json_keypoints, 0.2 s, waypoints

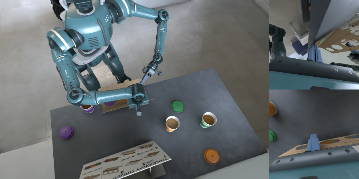R 536 -128 120, -1 0 -100, -51 -86 1, 0. L 397 63 20, 7 -88 -46, 58 -34 74, 1. Base. Camera 817 -442 1080, -34 36 -87, 73 69 0
{"right": {"points": [538.2, -127.7, 240.5, 541.5, -119.4, 120.4, 531.4, -136.7, 120.6]}, "left": {"points": [388.7, 168.8, 75.0, 403.4, 59.1, 27.3, 391.2, 66.2, 11.9]}, "base": [0.0, 0.0, 0.000]}

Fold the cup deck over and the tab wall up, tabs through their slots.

{"right": {"points": [523.2, -118.0, 261.5, 526.5, -109.9, 141.4, 516.4, -127.2, 141.6]}, "left": {"points": [433.6, 144.0, 96.0, 431.3, 44.6, 28.0, 416.0, 53.7, 18.4]}, "base": [0.4, -0.3, 0.000]}
